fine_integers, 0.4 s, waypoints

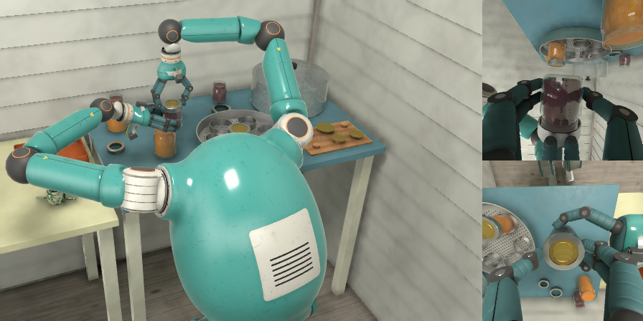R 448 -49 248, 0 -1 -100, 15 99 -1, 54, tips 0 -35 145, 12 36 146, -12 36 147. L 449 -45 191, -9 -93 -35, 100 -10 -1, 53, tips 0 35 145, 12 -35 146, -12 -35 146. Base. Camera -911 686 1058, 67 -50 -55, -57 -82 5
44756,-4891,24827,2334,31311,-110,5369,0,-3506,14476,1152,3591,14643,-1151,3555,14651,44946,-4519,19118,15467,14101,-10865,5297,0,3472,14483,1151,-3546,14637,-1152,-3523,14639,0,0,0

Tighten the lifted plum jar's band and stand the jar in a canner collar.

44622,-4882,24836,15206,27417,-82,3915,0,-63,13236,1151,590,13743,-1151,557,13750,44925,-4484,19137,15465,14092,-10849,3848,0,-94,13204,1152,-557,13853,-1152,-547,13847,0,-4,-1
